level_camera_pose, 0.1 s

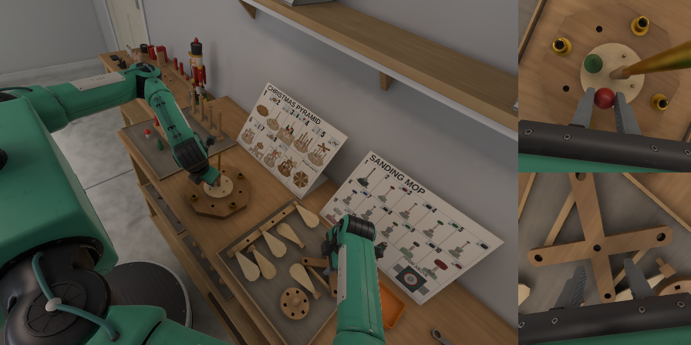R 318 716 287, 0 100 1, -6 1 -100, 52. L -79 678 540, 20 93 32, 84 0 -55, 27. Base. Camera 773, 11 74 66, 99 -14 0
R579679322500600501494501400052 L480669385520593532584500445027 B500500500

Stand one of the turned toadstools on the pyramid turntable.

L480670385520593531584500445018
